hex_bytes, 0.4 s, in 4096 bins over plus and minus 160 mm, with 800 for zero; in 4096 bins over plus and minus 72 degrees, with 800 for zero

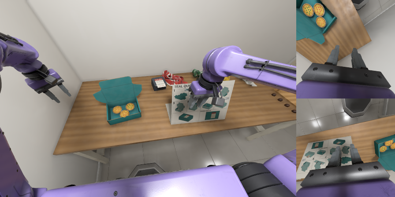R 212 364 261, 0 100 -1, -99 0 -12, 30. L -410 362 304, 3 100 -3, -62 0 -78, 40. Base. Camera 693, 0 78 63, 100 0 0

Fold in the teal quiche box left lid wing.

800800800800800800ADB8047F980380080080092B8138018D8
